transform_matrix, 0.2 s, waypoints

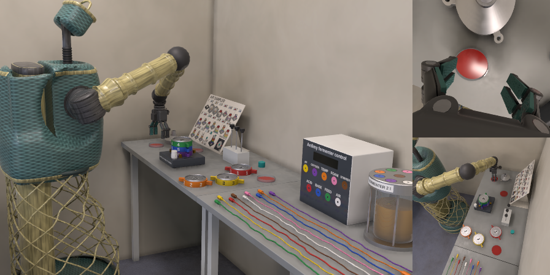R 633 285 68, -1 -1 -100, 21 -98 1, 99. Base. Camera -618 -2488 780, 48 85 -23, 87 -49 2
matrix: 0.978 0.209 -0.012 0.633 0.209 -0.978 -0.008 0.285 -0.013 0.006 -1.000 0.068; gripper: 0.099
base: 0.000 0.000 0.000

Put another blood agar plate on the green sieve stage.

matrix: 0.962 0.273 -0.004 0.635 0.273 -0.962 -0.004 0.307 -0.005 0.003 -1.000 0.060
